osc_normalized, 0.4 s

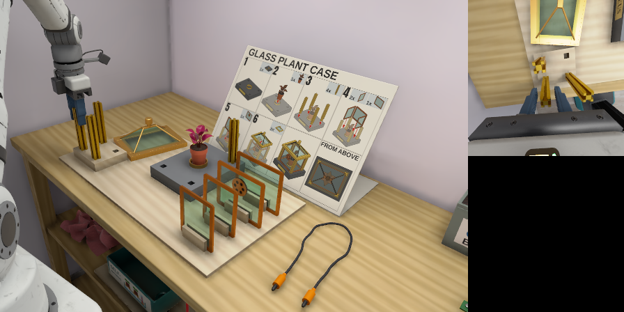R 505 407 128, 0 0 -100, -23 -97 0, 34. Camera -45 -438 563, 73 47 -50, 56 -83 4

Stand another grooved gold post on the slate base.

[0.000, 0.000, 0.000, 0.000, 0.000, 0.000, 1.00]
